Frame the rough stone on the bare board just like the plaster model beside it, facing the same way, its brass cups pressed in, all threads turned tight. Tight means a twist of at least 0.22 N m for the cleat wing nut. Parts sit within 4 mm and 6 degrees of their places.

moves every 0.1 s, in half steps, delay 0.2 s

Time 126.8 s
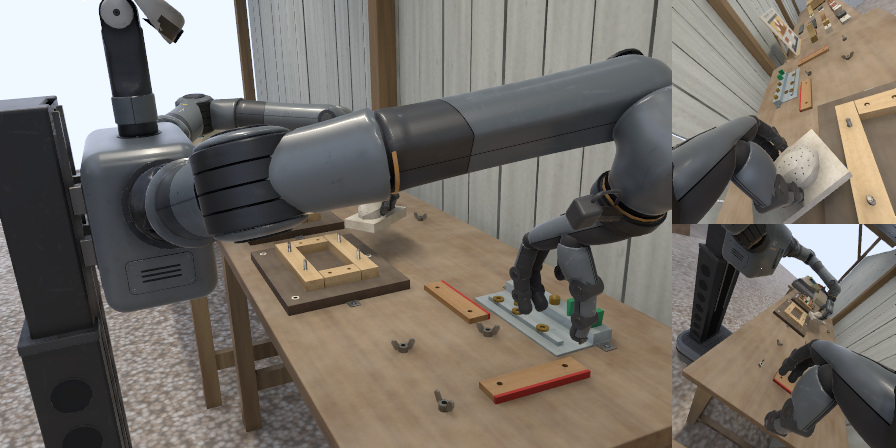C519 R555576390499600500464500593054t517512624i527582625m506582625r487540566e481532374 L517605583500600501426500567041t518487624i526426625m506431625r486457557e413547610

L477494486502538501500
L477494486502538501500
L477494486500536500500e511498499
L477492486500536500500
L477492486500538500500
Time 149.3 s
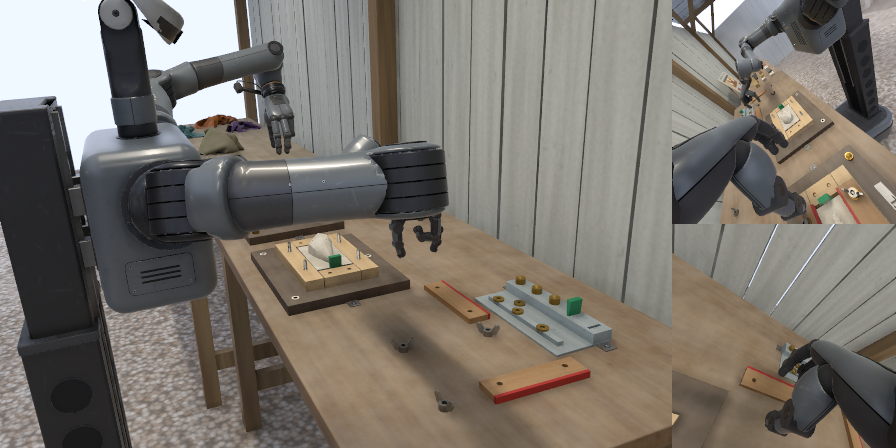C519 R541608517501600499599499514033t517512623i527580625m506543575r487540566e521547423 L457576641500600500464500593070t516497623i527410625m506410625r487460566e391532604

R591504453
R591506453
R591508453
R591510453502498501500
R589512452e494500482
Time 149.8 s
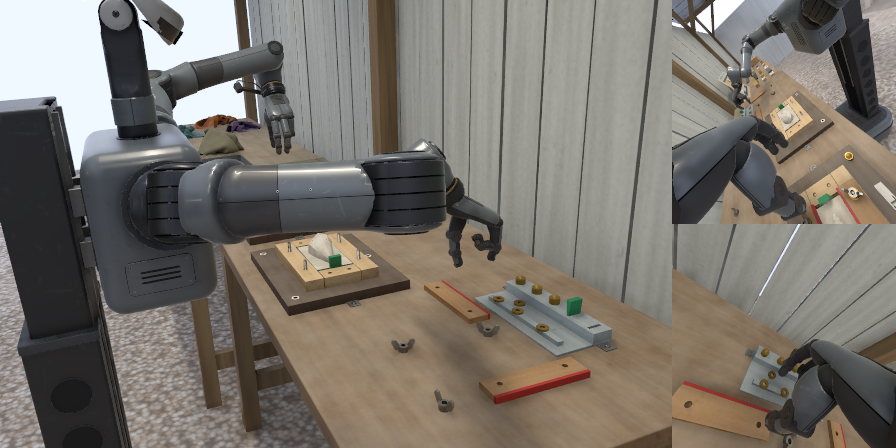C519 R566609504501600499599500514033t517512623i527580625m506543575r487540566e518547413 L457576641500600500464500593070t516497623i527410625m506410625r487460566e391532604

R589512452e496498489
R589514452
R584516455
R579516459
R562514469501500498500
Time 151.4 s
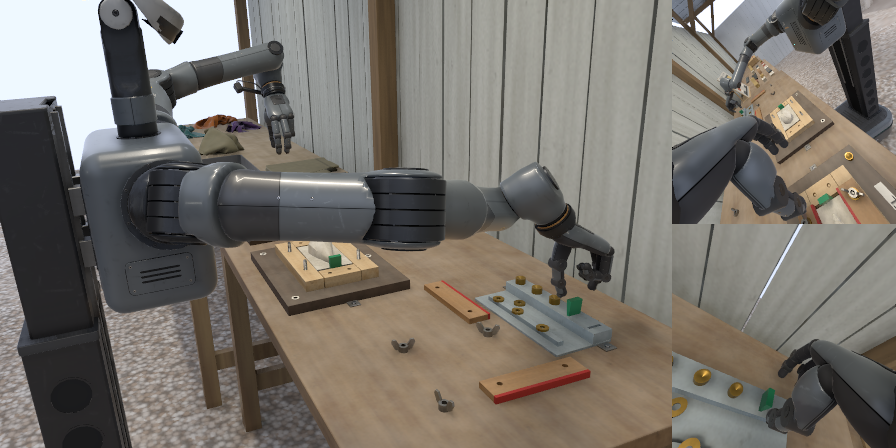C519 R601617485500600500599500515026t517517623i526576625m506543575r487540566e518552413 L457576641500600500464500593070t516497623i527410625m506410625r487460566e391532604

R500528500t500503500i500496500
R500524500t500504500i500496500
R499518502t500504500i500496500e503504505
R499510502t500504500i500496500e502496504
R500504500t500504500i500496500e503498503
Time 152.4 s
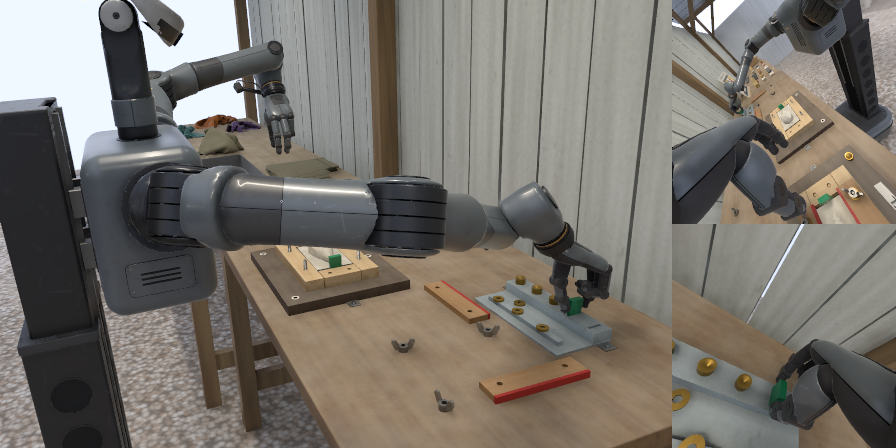C519 R602624485500600500599500516014t517524624i525564625m506543575r487540566e519555414 L457576641500600500464500593070t516497623i527410625m506410625r487460566e391533604

Rt502519496i499486495m500500497r500500498
Rt503528491i498478490r500500497
R500498500t503528490i498475488m500500497r500500497
R500492500t504528490i498474488m500500497r500500497
R500486500m500500497r500500497
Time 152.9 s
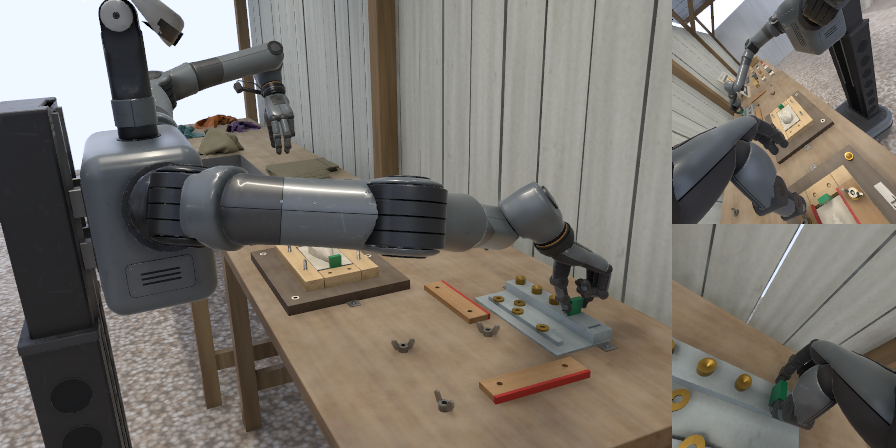C519 R601624485500600500599500516009t516527623i525562624m506544572r487540564e519555414 L457576641500600500464500593070t516497623i527410625m506410625r487460566e391533604

R498476499m500500497r500500497
R496466502m500500497r500500497
R487460510
R473458519t508527491i498474488m500500497r500501497
R452462536
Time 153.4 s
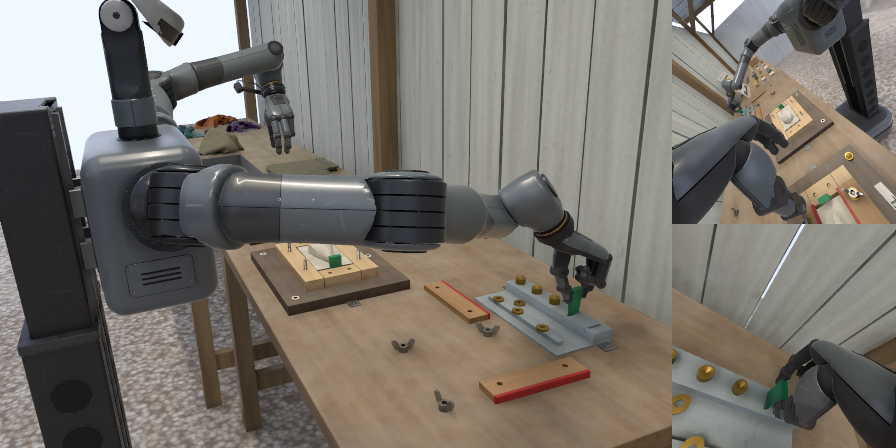C519 R600617486500600500599500516008t513528623i525562624m506544567r487540559e518552413 L457576641500600500464500593070t516497623i527410625m506410625r487460566e391533604

R436470548
R427480556m500501498r500501499e502488507
R420486561e504486514
R419490563
R416490563
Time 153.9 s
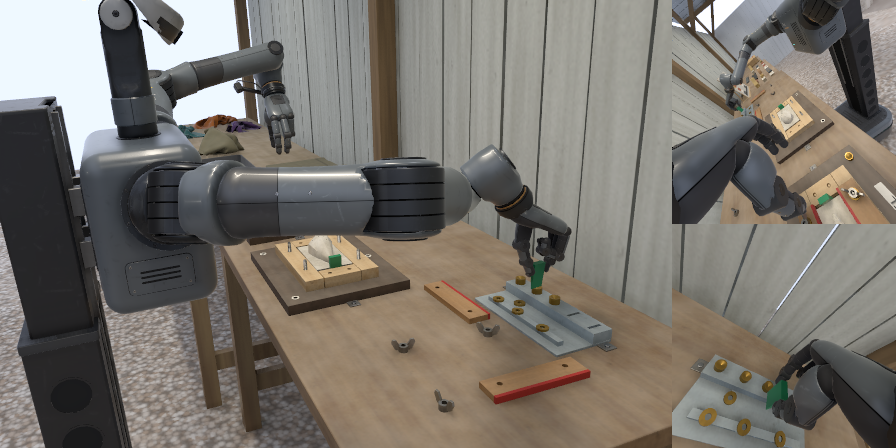C519 R583610499501600500599499516009t514528623i525562624m506545564r487542557e519548414 L457576641500600500464500593070t516497623i527410625m506410625r487460566e391531604

R419488563
R419490563t509527491r500501500e508492538
R418488561
R418488561
R420488561
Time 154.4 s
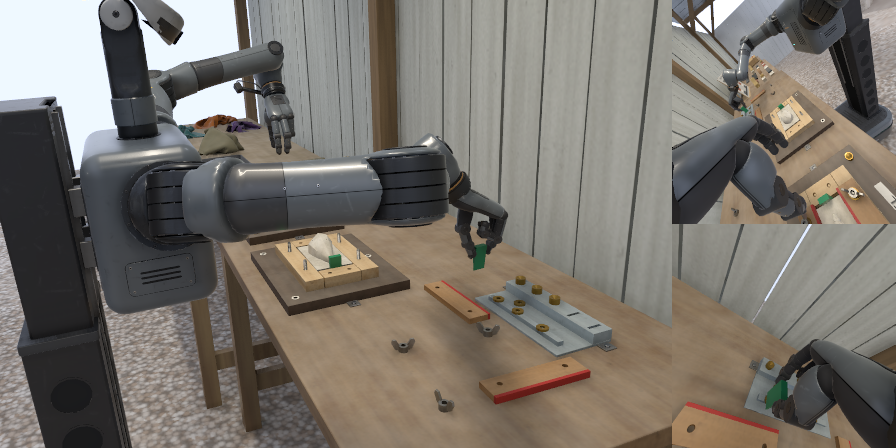C519 R560607517501600500599500516009t515528623i525562624m506545563r486543556e521547423 L457576641500600500464500593070t516497623i527410625m506410625r487460566e391533604

R419490563
R418488561e503492562
R419488560
R420490561500500503500
R419490563
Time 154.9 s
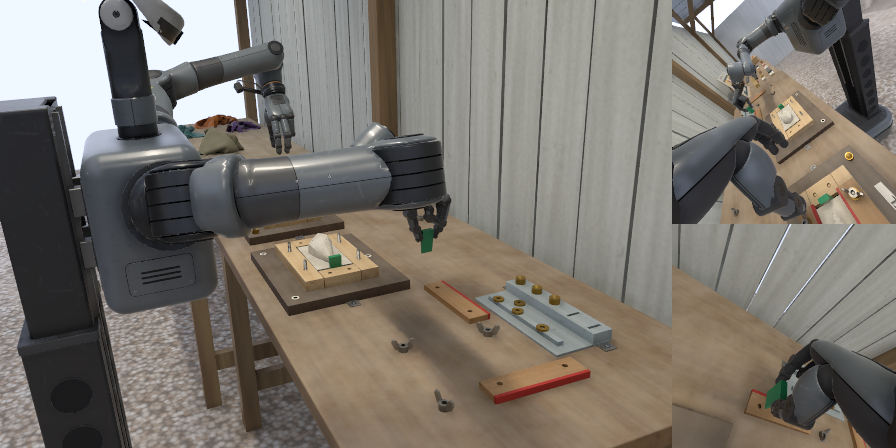C519 R538604534501600500599499516009t515527623i525562624m506545563r486543557e522546439 L457576641500600500464500593070t516497623i527410625m506410625r487460566e391532604

R420488561
R419490560e482494578
R418488561e476488579
R418488561
R420490561
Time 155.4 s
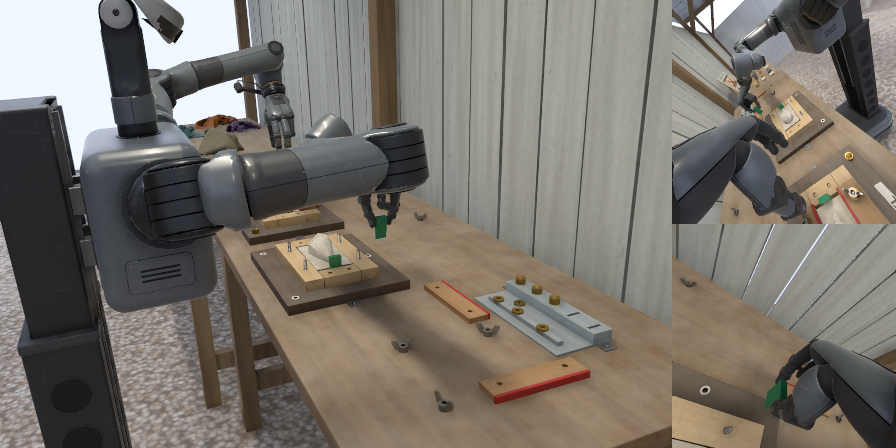C519 R515601551499600500599501516009t515527623i525562624m506545563r486543557e517545460 L457576641500600500464500593070t516497623i527410625m506410625r487460566e391532604

R420490561e460492576
R418494561t508528490e451470574
R419496560e445472572
R421502557
R431508552
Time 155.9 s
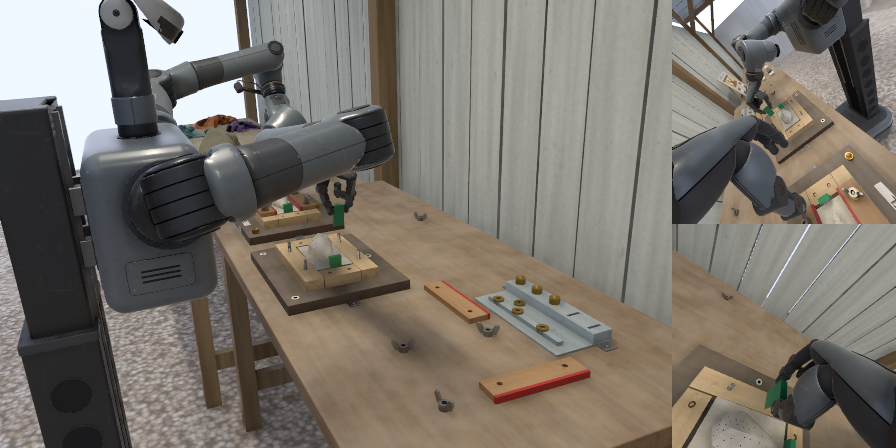C519 R493599568500600499599500515009t516527623i525562624m506545563r486543557e505541481 L457576641500600500464500593070t516497623i527410625m506410625r487460566e391532604

R450518539
R468526523e469498528
R484536510e479486516
R495542503e487488510
R500538500e491486505
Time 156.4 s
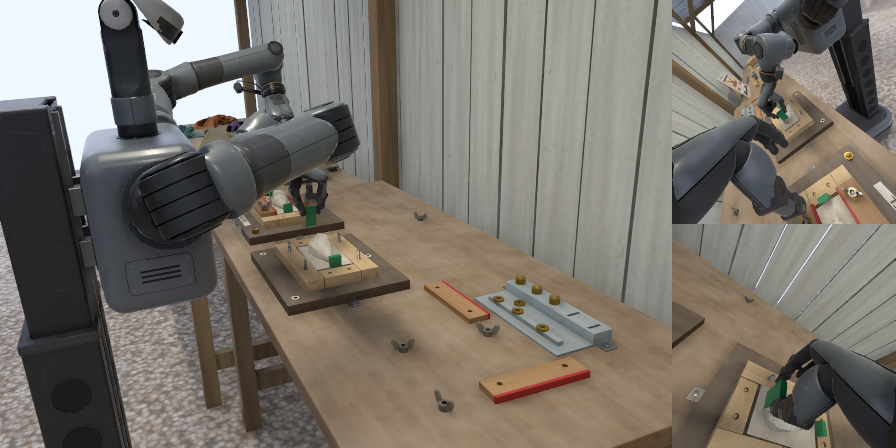C519 R481605578500600499599500515010t517527623i525562624m506545563r486543557e494541492 L457576641500600500464500593070t516497623i527410625m506410625r487460566e391532604

R501530498e493494505
R500520500
R500510500
hold
hold
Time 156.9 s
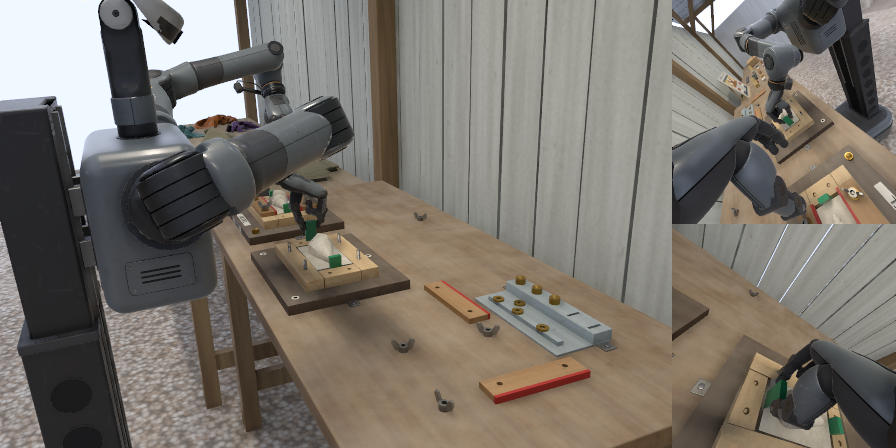C519 R481612578500600500599500516010t517527623i525562624m506545563r486543557e493541493 L457576641500600500464500593070t516497623i527410625m506410625r487460566e391532604

hold
hold
Re506520499
Re512536495
Re508530496
R503500500498502499500
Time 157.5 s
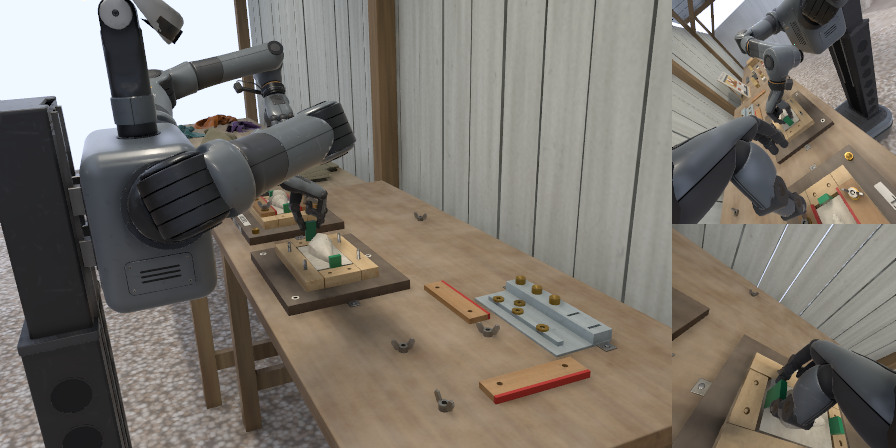C519 R480612578500600500599500516010t517527623i525562624m506545563r486543557e494545493 L457576641500600500464500593070t516497623i527410625m506410625r487460566e391532604

R500504500497504497500
R500508500497504497500
R500514500497504497500e489496507
R500518500e492504506
R500520500
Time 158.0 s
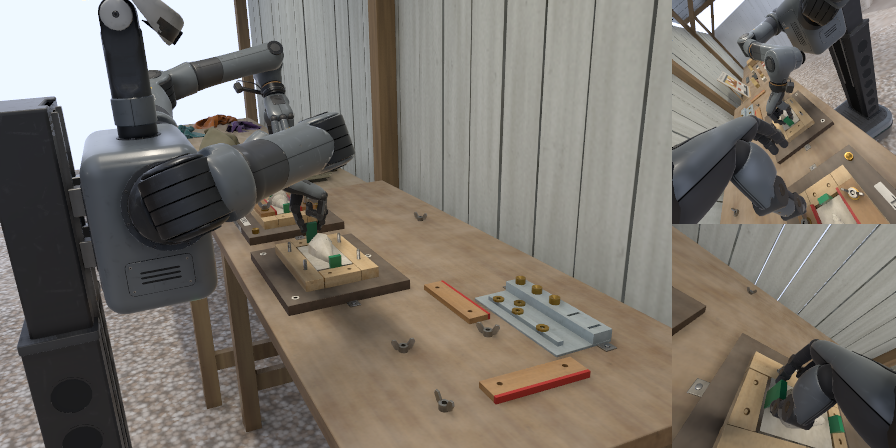C519 R481614578501600497599499513010t517527623i525562624m506545563r486543557e492546494 L457576641500600500464500593070t516497623i527410625m506410625r487460566e391532604

R501522498
R500522500e503520500
R500518500
R500510500
R500506500
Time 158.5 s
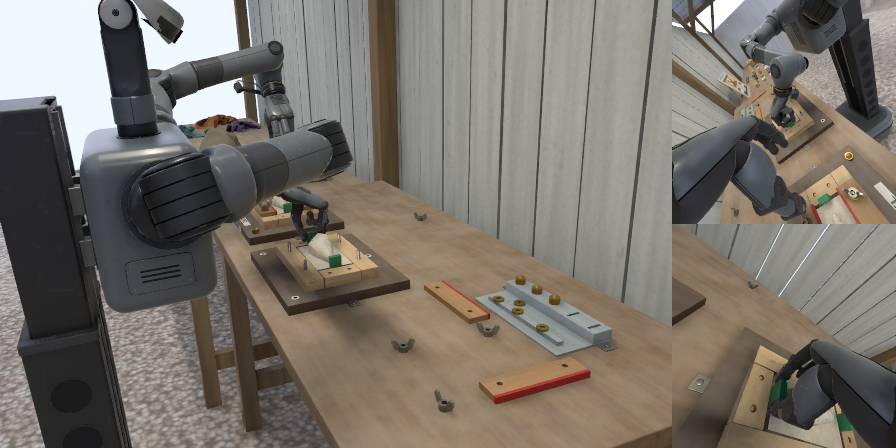C519 R481619578501600497599499513010t517527623i525562624m506545563r486543557e492551495 L457576641500600500464500593070t516497623i527410625m506410625r487460566e391532604

hold
hold
hold
Rt504518495i499483494
Rt501503499i500497499e496486502
Rt500499500i500501500
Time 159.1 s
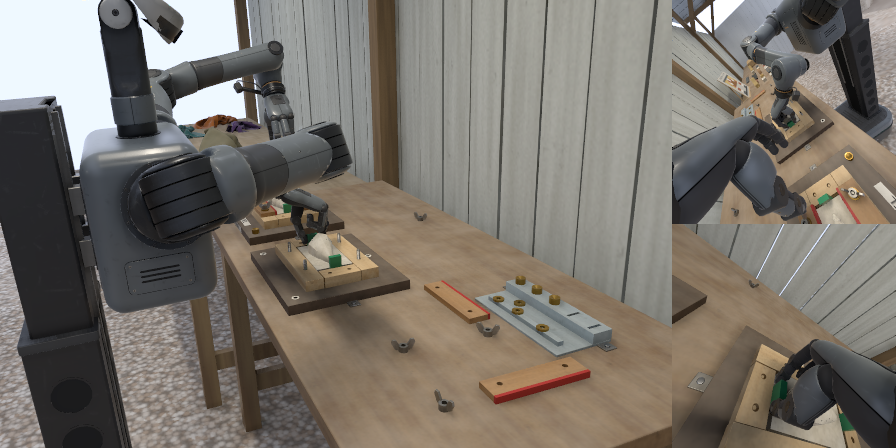C519 R481620578502600497599499513010t517527623i525562624m506545563r486543557e492551495 L457576641500600500464500593070t516497623i527410625m506410625r487460566e391532604

Rt500499500i500501500
Rt500499500i500502500
R501500498t500498500i500502500
R501496498t501493500i501508500m500499503r500499503
R500488500i501508500m500499507r500498506
R498474499m500499508r500497507
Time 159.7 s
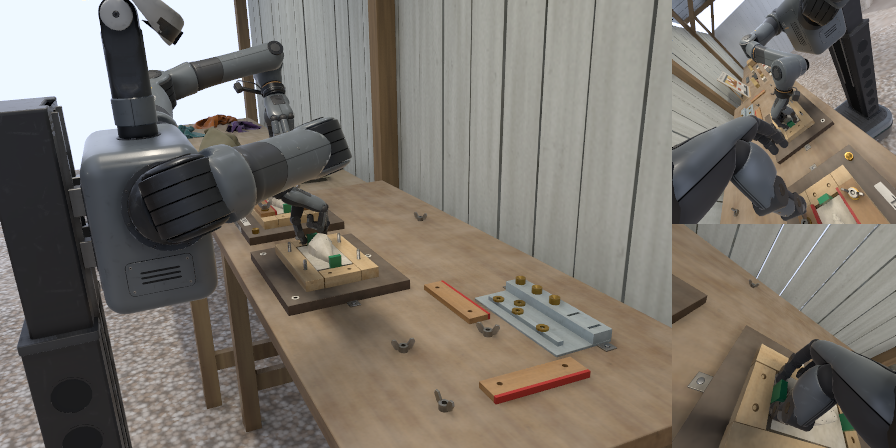C519 R481620578501600497599499512015t516524623i525566625m506545563r486543557e492549495 L457576641500600500464500593070t516497623i527410625m506410625r487460566e391532604

R498460499t500499500m500500506r500499506e500468497
R500454500i500501500m500500504e500464497
R500456500m500500503r500500502
R500470500
R498486499r500500501
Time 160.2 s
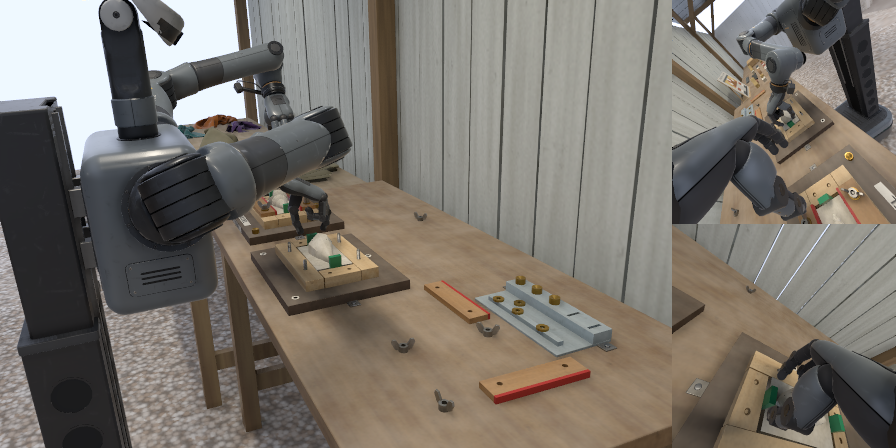C519 R481611578501600497599499512023t517518624i526574625m506543573r487541565e492543494 L457576641500600500464500593070t516497623i527410625m506410625r487460566e391531604

Rr500500501
R500498500
hold
hold
hold
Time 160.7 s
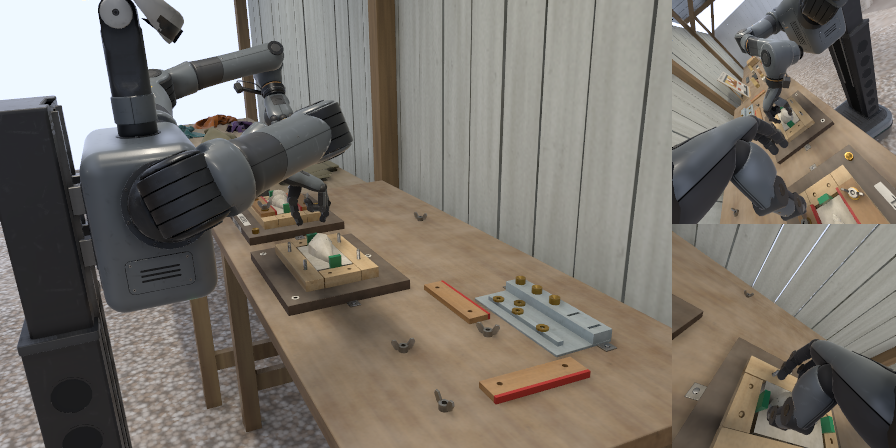C519 R481608578501600497599499512023t517518624i526574625m506543574r487540567e492542494 L457576641500600500464500593070t516497623i527410625m506410625r487460566e391532604

Rt500497501i500505502m500501505
Rt499487501i501516502m500505522
Rt500477500i502522500m500527542
Rt500474498i502525497m500552542
Rt500481497m500555525
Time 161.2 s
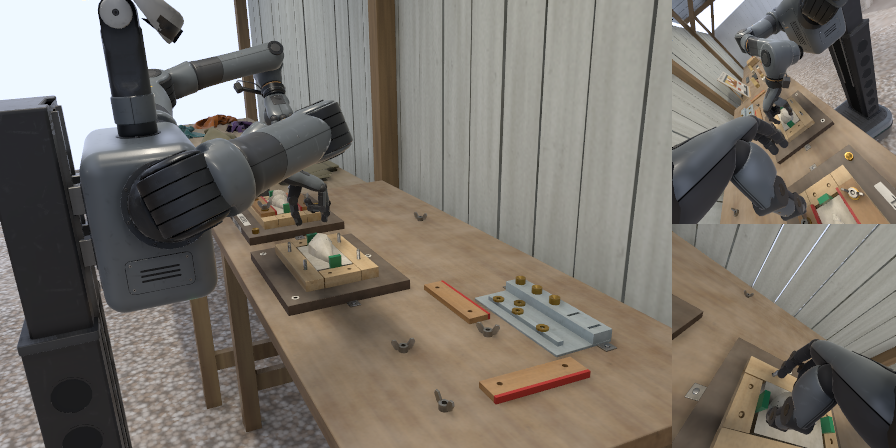C519 R481608578501600497599499512038t517510625i527585627m506545591r487540567e492542494 L457576641500600500464500593070t516497623i527410625m506410625r487460566e391532604

Rm500534506
Rm500516499
hold
hold
Re507528498
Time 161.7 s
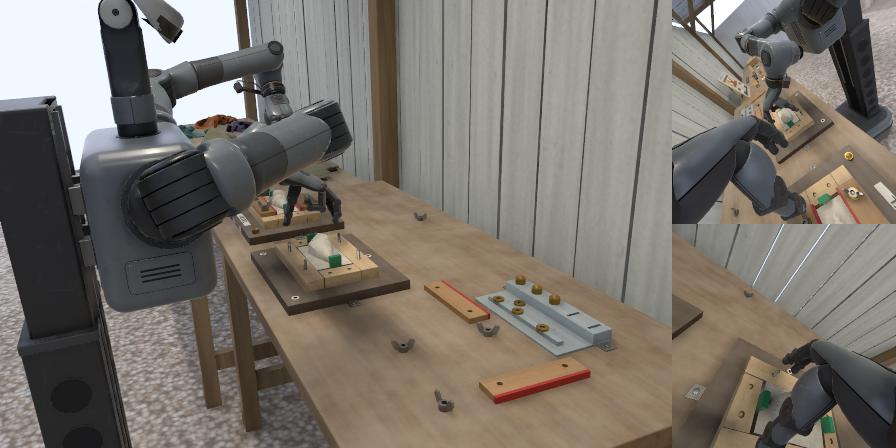C519 R481608578501600497599499512096t516487622i529606624m506605624r487540567e492542494 L457576641500600500464500593070t516497623i527410625m506410625r487460566e391532604

Re510552498
Re508566496 Le500500500
R503500500e505570494
Re499566494
Re493564496
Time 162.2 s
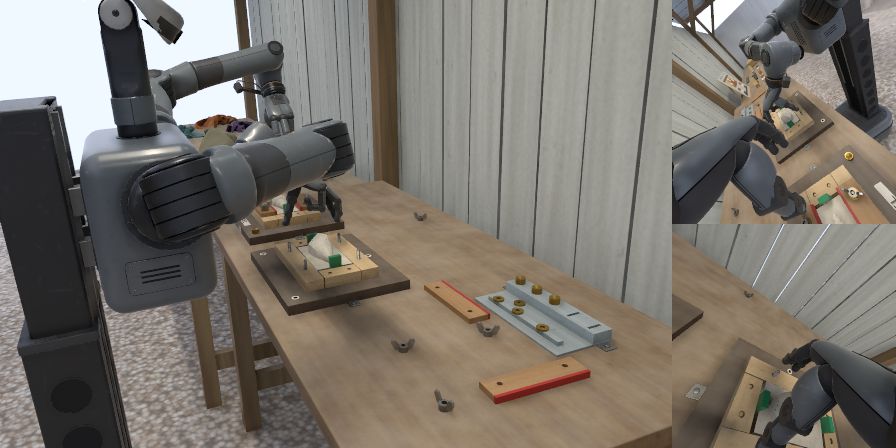C519 R481608578501600497599499513096t516487622i529606624m506606624r487540567e494555493 L457576641500600500464500593070t516497623i527410625m506410625r487460566e391532604

hold
hold
R501500498
hold
hold
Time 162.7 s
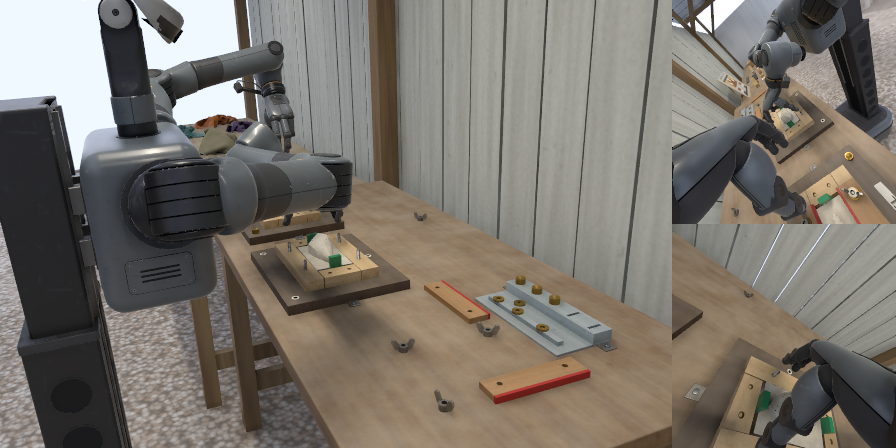C519 R481608578502600497599499513096t516487622i529606624m506607624r487540567e493563493 L457576641500600500464500593070t516497623i527410625m506410625r487460566e391532604

R501498498t501502501i500498501m500497501
R503496497t500507502i499493501m500491500
R513494490500498500500t500511502i499489501m500488500e518476491
R527492481500496500500t500510501i499488500m500488500e532462480
R545490465500496500500t500512500i499489500m500488500e549448460
R561492452502494501500t500510500i500496500m500495500e559436445 Le500500500
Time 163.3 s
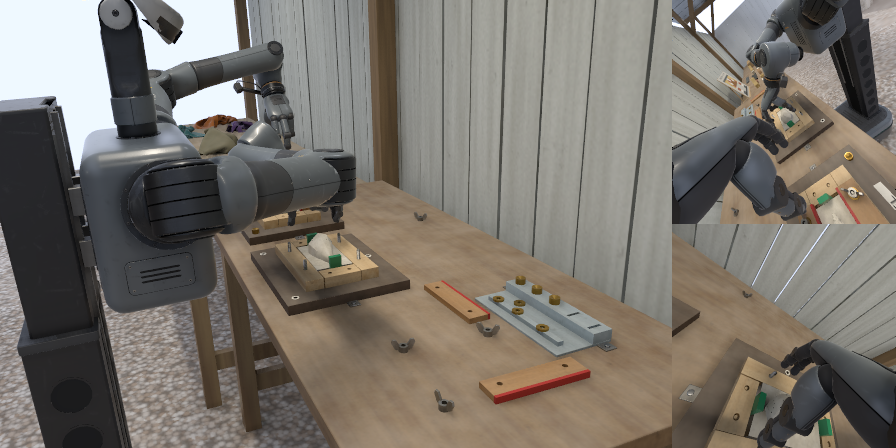C519 R484607576502600497599499514080t517497624i528594625m506594624r487540567e497559490 L457576641500600500464500593070t516497623i527410625m506410625r487460566e391532604

R576494443502492501500t500504500i500496500m500495500e563442428
R582498439500492500500t500504500i500496500m500497500e558468421 Le500498500
R584502437499492502500t500505500i500498500m500497500r500500499e552488419
R584506437499492502500t500501500i500499500r500499500
R582516439500492500500t500504500i500497500m500497500r500499500
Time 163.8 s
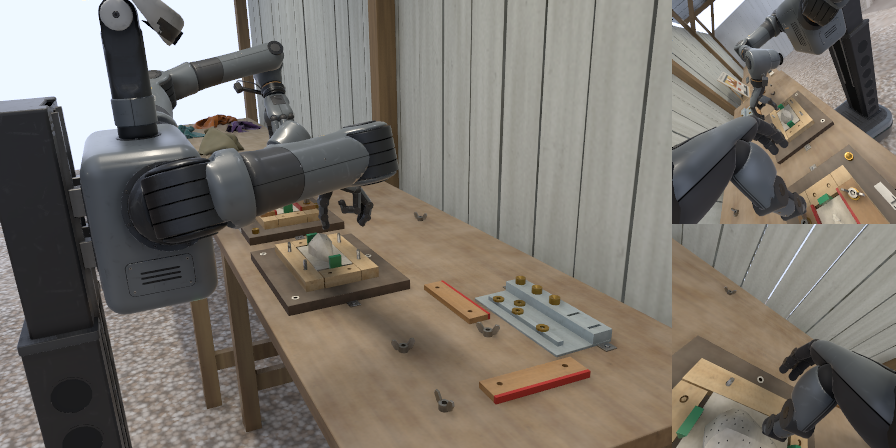C519 R504606560501600498598499521061t517508624i527586625m506586625r487540567e513547471 L457576641500600500464500593070t516497623i527410625m506410625r487460566e391532604

R581522440500492500500t501515499i499491500m500492499r500500498e533520413
R580530442502492501500t500504500i500498500m500498500r500501500
R579536443502492501500t500495500i500503500m500503500
R577538442500492500500
R577540442500492500500
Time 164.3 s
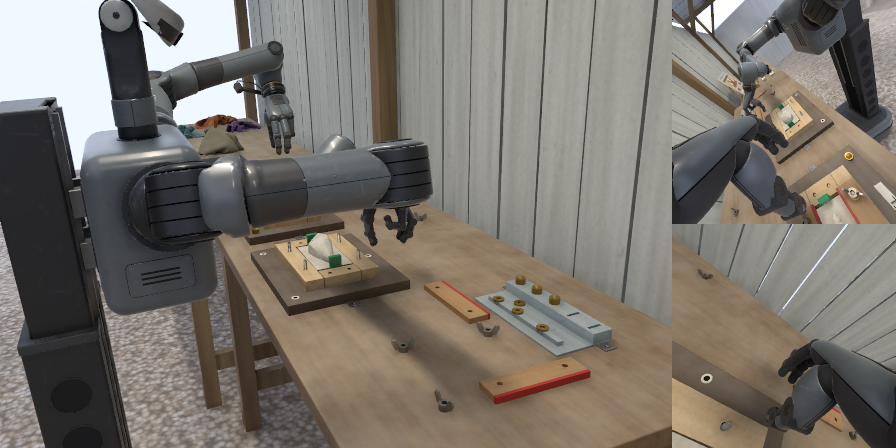C519 R527613544500600499596500529052t517514624i527582625m506582624r487540566e521552448 L457576641500600500464500593070t516497623i527410625m506410625r487460566e391533604

R575540445500492500500e504508439
R569536448500494500500e499506442
R557530456501494498500e499504455
R543524468
R525512482500498500500
